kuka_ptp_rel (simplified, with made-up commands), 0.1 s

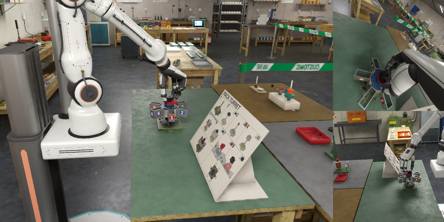R joints -25 -9 138 30 23 -56, 437 247 1027, -1 0 -100, 72 70 -1, 55, tips 21 28 176, 34 104 178, 9 105 178, -14 57 94, -30 55 85. Torso joints 569. Base. Camera 268 -1055 1489, 11 92 -38, 99 -11 1

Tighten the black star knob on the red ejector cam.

GRIP(54.5)
SET_thumb({thumb_x 0.4, thumb_y 1.2, thumb_z 0.0})
